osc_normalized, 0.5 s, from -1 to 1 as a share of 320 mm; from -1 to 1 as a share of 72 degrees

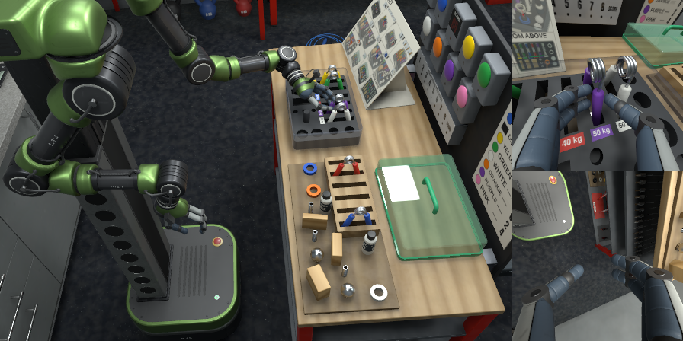R 170 -225 957, 35 -2 -94, 94 -4 35, 40, tips 0 -29 145, 12 28 146, -12 28 146. L 642 274 933, 80 -30 -52, -32 -95 5, 18, tips 0 18 145, 12 -17 147, -12 -17 146. Base. Camera 390 -930 2077, -2 63 -78, 100 -4 -6

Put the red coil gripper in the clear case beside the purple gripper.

[0.000, 0.000, 0.000, 0.000, 0.000, 0.000, 0.37, 0.000, 0.000, 0.000, 0.000, 0.000, 0.000, 0.000, 0.000, 0.000, -0.104, -0.036, 0.088, 0.003, 0.003, 0.007, 0.64, 0.000, 0.008, 0.000, 0.000, -0.008, -0.001, 0.000, -0.008, 0.000, 0.000, 0.000, 0.000]
